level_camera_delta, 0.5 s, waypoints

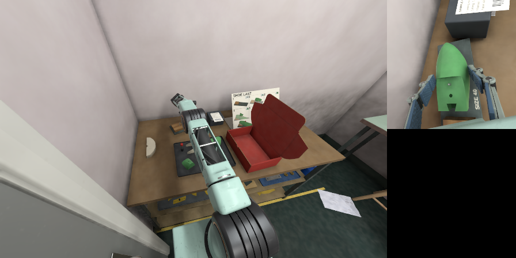R -7 658 840, 33 84 43, 59 17 -79, 81. Base. Head -13 43. Camera 1526, 0 68 73, 100 0 0

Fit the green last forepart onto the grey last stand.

R500512500500500500491
